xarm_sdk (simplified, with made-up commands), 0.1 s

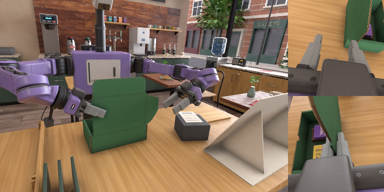R 585 -115 156, -10 87 -49, 99 12 1, 9. L 620 150 156, 6 -87 -50, -100 -6 -1, 52. Base. Camera 1132 -217 401, -85 41 -31, 42 91 5
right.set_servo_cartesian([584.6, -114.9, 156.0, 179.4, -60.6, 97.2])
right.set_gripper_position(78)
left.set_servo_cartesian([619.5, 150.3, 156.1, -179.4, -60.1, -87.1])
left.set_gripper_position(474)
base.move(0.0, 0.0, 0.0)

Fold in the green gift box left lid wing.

right.set_servo_cartesian([585.9, -114.5, 145.8, 180.5, -59.9, 96.0])
right.set_gripper_position(1)
left.set_servo_cartesian([623.0, 149.3, 153.5, -179.6, -60.0, -86.9])
